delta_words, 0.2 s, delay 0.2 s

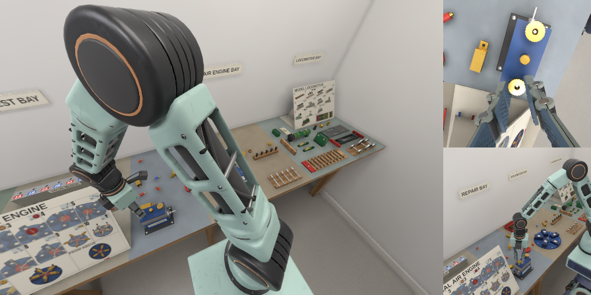R -321 575 226, 0 100 -1, 82 0 -57, 22. Base. Camera 714, 0 71 71, 100 0 0

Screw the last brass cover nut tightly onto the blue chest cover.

R away 1 ccw 2 open 10 B500500500
